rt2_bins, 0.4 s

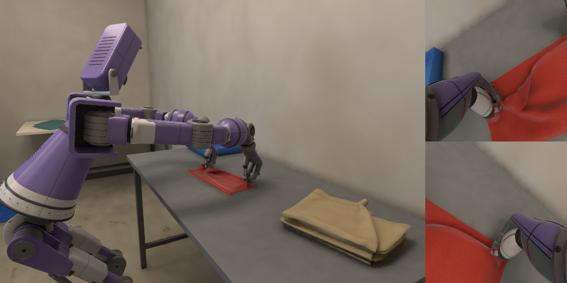R 677 -118 830, -35 -4 -94, 93 9 -35, 0, tips 13 40 124, 17 49 125, 3 49 125, -12 47 122. L 595 125 826, -40 -6 -91, -90 -15 40, 0, tips 16 -45 122, 24 -55 125, 4 -53 124, -13 -50 122. Base. Camera -15 -1122 1273, 45 87 -22, 89 -46 -1

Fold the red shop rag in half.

0 131 128 128 128 120 128 255 128 128 128 128 128 128 128 128 128 128 128 128 130 128 128 129 122 128 255 128 128 128 128 128 128 128 128 128 128 128 128 128 128 128
